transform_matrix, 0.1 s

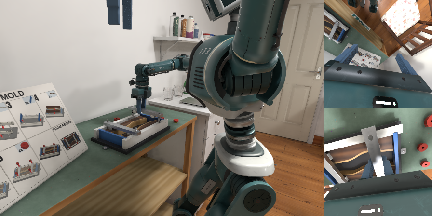R 363 -307 937, 2 0 -100, -49 -87 0, 26. L 332 252 1308, 0 0 -100, 0 100 0, 110. Base. Camera 223 721 1262, 3 -96 -28, -100 -4 4
right matrix: 0.869 -0.495 0.015 0.363 -0.495 -0.869 -0.003 -0.307 0.015 -0.005 -1.000 0.937; gripper: 0.026
left matrix: -1.000 0.000 0.000 0.332 0.000 1.000 0.000 0.252 0.000 0.000 -1.000 1.308; gripper: 0.110
base: 0.000 0.000 0.000

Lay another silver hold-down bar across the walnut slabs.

right matrix: 0.869 -0.494 0.013 0.359 -0.494 -0.869 -0.002 -0.308 0.012 -0.005 -1.000 0.927; gripper: 0.000
